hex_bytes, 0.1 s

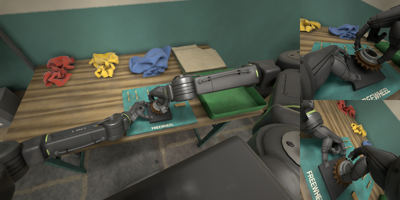R 31 478 322, 0 100 0, -65 0 76, 54, tips 12 6 104, 20 72 105, 5 72 105, -8 33 56, -18 33 50. L -4 528 315, 80 57 17, 20 0 -98, 39, tips 15 -4 104, 14 -74 106, 5 -37 61, -8 -34 54, -18 -33 49. Base. Head -23 54. Camera 567, 0 81 58, 100 0 0

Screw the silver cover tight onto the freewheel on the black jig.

8078887FC800800800539800800800800800800800800800800800800800800800800800800800800800838800800800800800800800800800800800800800800800800800800800800
